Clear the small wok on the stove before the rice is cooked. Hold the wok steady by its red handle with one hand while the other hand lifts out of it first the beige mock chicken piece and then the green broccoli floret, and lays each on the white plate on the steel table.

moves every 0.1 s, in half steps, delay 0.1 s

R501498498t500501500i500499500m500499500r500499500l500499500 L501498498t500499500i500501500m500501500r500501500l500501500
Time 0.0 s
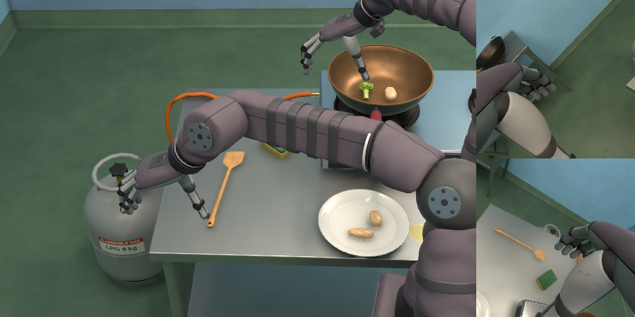C543 R548718557500600500405500531114t515476637i521609641m504609641r487610636l472611618e609652469 L461714452500600500595500469114t515524637i521391641m504391641r487390636l472389618e567660401

R504500502t500511502i500488500m500488500r500488500l501490503 L503502503504504500500t500489502i500512500m500512500r500512500l501510503
R508502506t500513502l501488502 L505508513510510502500t500487502l501512502
R514506513t500516501i500489500m500488500r500488500l500486501 L513516530518518504500t500484501i500511500m500512500r500512500l500514501
R518510519t500513500i500488500m500488500r500488500l500489500 L521522547525526507500t500487500i500512500m500512500r500512500l500511500
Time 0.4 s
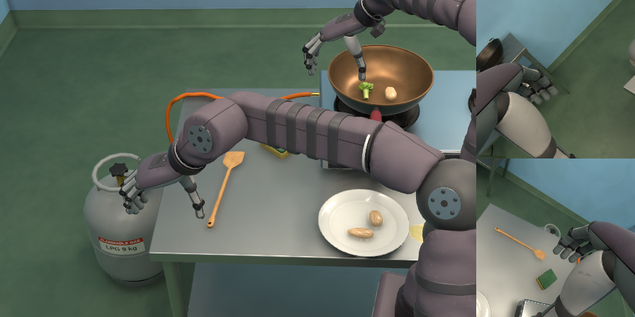C543 R549719558500600500405500530091t515490640i521597641m504597641r487597636l473597621e609652470 L462716454499600504594502465091t515510640i521403641m504403641r487403636l473403621e567659399

R523514528503498499500t500512500i500488500m500488500r500488500l500489500 L534528561531532509500t500488500i500512500m500512500r500512500l500511500
R527518534t500512500i500488500m500488500r500488500l500489500 L543532570534534511500t500495500i500512500m500512500r500511500l500504500
R533520539t500511500i500488500m500488500r500488500l500489500 L557534578536534514500t500496500i500505500m500505500r500505500l500504500
R536522542503498499500t500506500i500493500m500493500r500493500l500496500 L566534582535534516500t500499500i500501500m500499500r500504500l500503500
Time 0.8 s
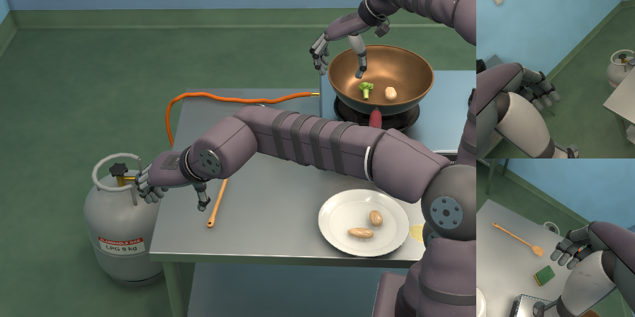C543 R552721563501600501405500530063t515505640i521582641m504582641r488583636l473583621e608652472 L466720464497598519587512452067t515499640i521417641m504417641r488416636l473412621e567656394

R539522546503496499500t500506500i500497499m500499499r500496500l500498500 L577534587534534517500t500490500i500504499m500501499r500502500l500503500
R538522548t500498500i500496500m500496500r500496500l500496500 L583536588534534517500t500500501i500501500m500501500
R538524548504496500500t500498500l500496500 L584534586533532519500t500492500i500506500m500504500
R537524545504496500500t499500500 L585532580531530518500t500502499i500501500m500500501
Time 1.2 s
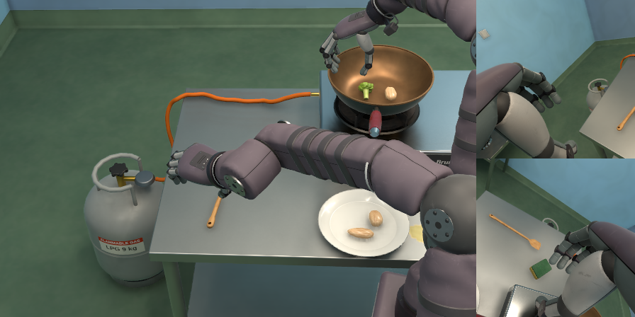C543 R559726571501600502404500528051t515508640i521574641m504575641r488574636l473577621e603654479 L480726482493591540572532439059t515494640i521421641m504419640r488419636l473416621e562652384

R537524545504496500500t500505500i500497500 L581528574528526517500t500503499i500499500m500501500
R539524546504496500500t501518498i500490498m500495499 L579524568527526514500t500505500
R538524548504496500500t500504499i500497499m500498499 L583524570527526514500
R539524546504496500500t500495500i500504500m500501500 L591524576528528515500
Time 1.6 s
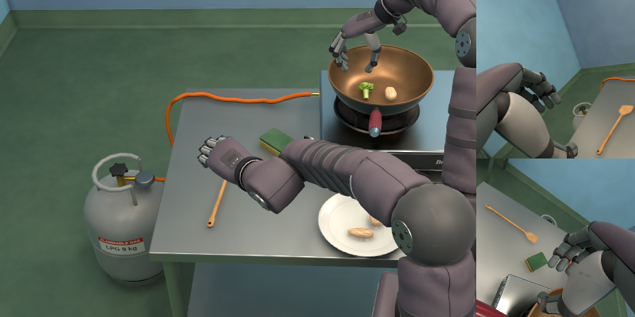C543 R564730579501600504403500525034t516520639i521567639m504570640r488574636l473576621e598656486 L493731495492584554559548435062t515496640i521420640m504419640r488419636l473416621e551652380

R539524546506496501500i500506501 L601528582529532518500
R539524546506496501500 L609532588532536517500
R539524546506496501500 L611532589532538517500
R537524545507494499500 L614532588531540514500
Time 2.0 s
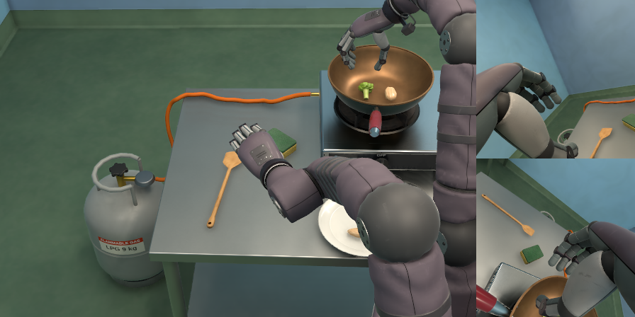C543 R570733586501600507403499524047t515511639i521573640m504573640r488574636l473576621e595659491 L507735508494575566544561435062t515497640i521420640m504419640r488419636l473416621e545654384

R537526545507494499500 L613532586531540514500
R539526546506494501500 L610532582529542513500
R539526544506494501500 L605532580527542512500
R539526544506494501500 L600530575526544511500e476564583
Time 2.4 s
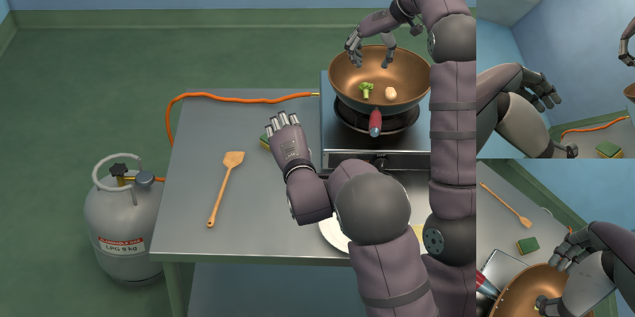C543 R576738594501599510402499520047t515511639i521573640m504573640r488574636l473576621e592663498 L525740523505563578524575438062t515497640i521420640m504419640r488419636l473416621e539661397

R538526543508494501500 L593528570525546509500e475568581
R538526543508494501500 L587528565523548508500
R538528543508494501500 L579526559521548507500
R538528543508492501500 L571524556519548506500
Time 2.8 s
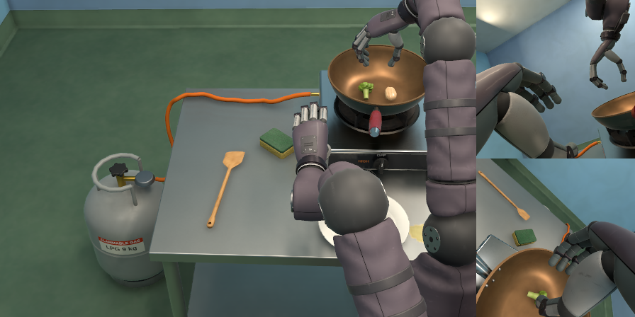C543 R582742602500599514401497517047t515511639i521573640m504573640r488574636l473576621e591669506 L541744535522553582505583445062t515497640i521420640m504419640r488419636l473416621e535671409

R538530543508492501500 L563522550518550504500
R538530541510492502500 L557522545516550503500
R537532541510492502500 L548520539514550502500
R537534539511492500500 L542518534512550503500
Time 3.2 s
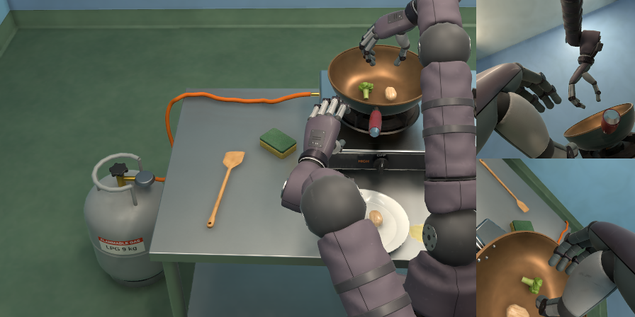C543 R588748611498598519401495512047t515511639i521573640m504573640r488574636l473576621e593678515 L554747544545545577487589455062t515497640i521420640m504419640r488419636l473416621e529687421

R534536537510492502500 L535518529510550502500e489594554
R533536534510492502500 L530516526510552502500
R527534527510492502500 L525516522509550500500
R521532521510492502500 L520512518509548500500
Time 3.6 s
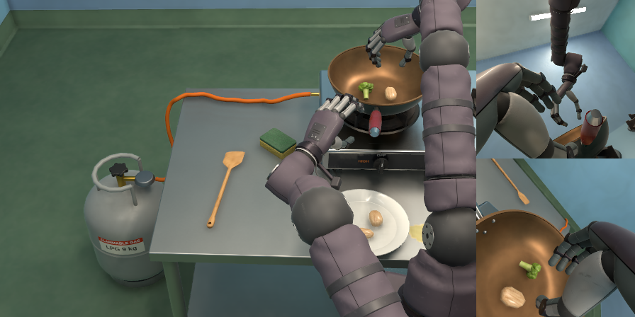C543 R592754616496597523400494507047t515511639i521573640m504573640r488574636l473576621e595684520 L560750548563542565476590465062t515497640i521420640m504419640r488419636l473416621e527698427

R517526512508492501500 L514512513506542501500
R513522506505494502500 L510508507504536500500
R507514503504496502500 L508506501502524501500
R504508500
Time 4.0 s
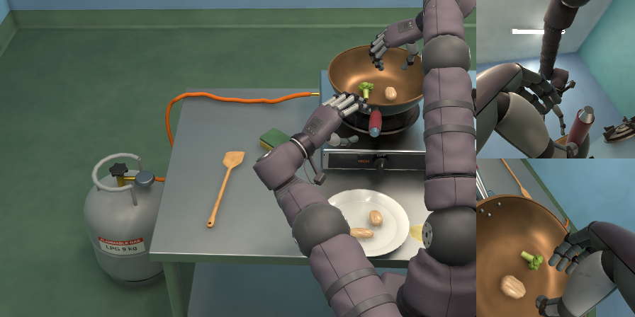C543 R595758619494596527400493503047t515511639i521573640m504573640r488574636l473576621e597689523 L562751550576541550469591474062t515497640i521420640m504419640r488419636l473416621e528715434

hold
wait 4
R502496496
R502494495 L502496495
hold
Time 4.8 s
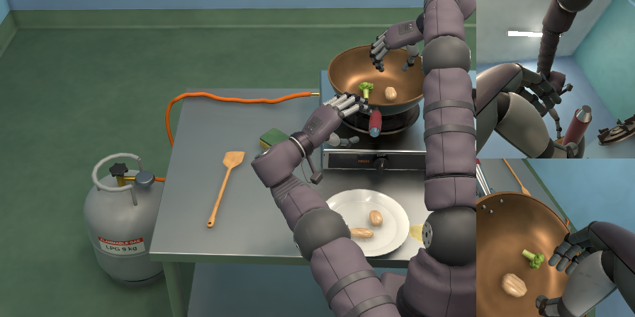C543 R595759619494596528400493502047t515511639i521573640m504573640r488574636l473576621e597690523 L563752550578541548468591475062t515497640i521420640m504419640r488419636l473416621e528720436

hold
L502496496
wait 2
R500500496 L503500499t500499500i500501500m500501500r500501500
R500508496500496500500 L513508506t500495500i500505500m500505500r500505500l500504500
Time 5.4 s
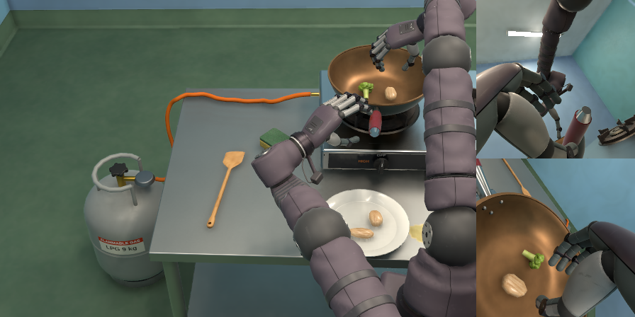C543 R595759619494596528400493502047t515511639i521573640m504573640r488574636l473576621e597690523 L563752549578541548468591475062t515497640i521420640m504419640r488419636l473416621e528719435

R500520496500492500500 L525518513
R501534494500488500500 L537526521i500505500m500505500r500505500l500505500
R501546494500486500500 L543528526t500498500i500505500m500505500r500505500l500505500
R501552494500484500500 L541526525i500505500m500505500r500505500l500505500
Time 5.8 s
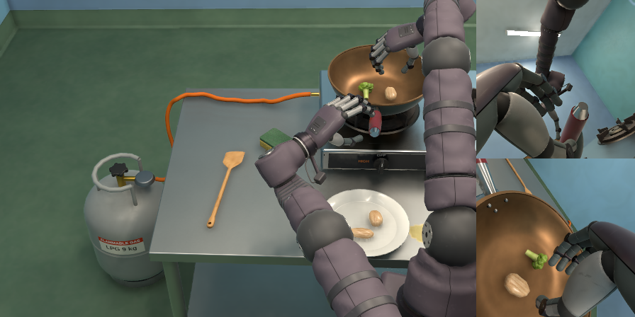C543 R595763619493596527400493498047t515511639i521573640m504573640r488574636l473576621e598692525 L567755552578541548468591475051t515492640i521426641m504426640r488425636l473421621e532725438

R501554494500484500500 L537520521t500498500i500505500m500505500r500505500l500505500
R501550494502488501500 L527512512t500497500i500505500m500505500r500505500l500505500
R501546494502492501500 Lt500497500i500505500m500505500r500505500l500505500
R500540496 Lt500496500i500505500m500505500r500505500l500505500
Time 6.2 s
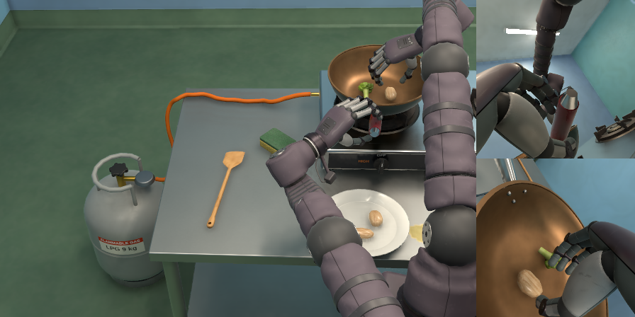C543 R595772618490596527401493490047t515511639i521573640m504573640r488574636l473576621e599697527 L572758556578541548468591475041t515489640i521433641m504433640r488432636l473428621e535730439

R502536496500496500500 Lt500496500i500505500m500505500r500505500l500505500
R501530498 Lt500495500i500505500m500505500r500505500l500505500
R501524498 Lt500495500i500502500m500505500r500505500l500505500
Lt500495500i500499500m500499500r500505500l500505500
